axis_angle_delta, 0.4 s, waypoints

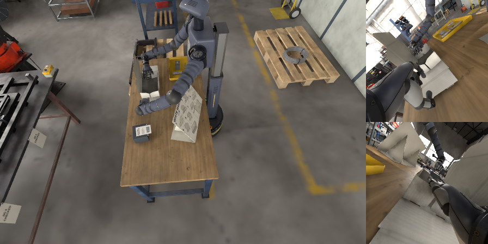R 485 -100 6, -16 50 -85, -3 86 51, 27, tips 52 105 74, 26 140 101, 4 153 102, -18 145 97, -40 124 84. L 476 298 79, -2 -28 -96, 4 96 -28, 24, tips 17 -20 106, 17 -74 108, 6 -44 74, -10 -41 66, -21 -39 59. Base. Camera 185 1219 1280, 2 -53 -85, -100 6 -6

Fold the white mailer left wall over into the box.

right position: -0.3 -0.1 -1.8; rotation: -0.66 0.74 -0.09 1.1; gripper: 3.0; thumb: -0.3 -0.3 0.6; index: 0.0 0.3 -0.4; middle: 0.0 0.0 0.0; ring: 0.0 0.0 0.1; little: 0.0 -0.2 0.3
left position: -0.1 -1.3 -7.2; rotation: 1.00 -0.05 -0.01 6.5; gripper: 2.4; thumb: 0.0 -0.1 -0.1; index: 0.0 0.0 0.0; middle: 0.0 0.0 0.0; ring: 0.0 0.0 0.0; little: -0.1 0.0 -0.1
base: 0.0 0.0 -0.1
